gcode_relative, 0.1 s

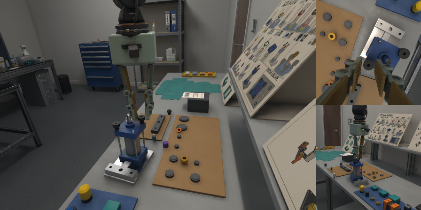R 684 160 987, 0 0 -100, -99 14 0, 31. Camera 707 -368 1248, 6 91 -42, 99 -9 -5

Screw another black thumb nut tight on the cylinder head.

G91 G1 X-0.1 Y-0.3 Z0.1 A0.0 B0.0 C8.8 S30.9
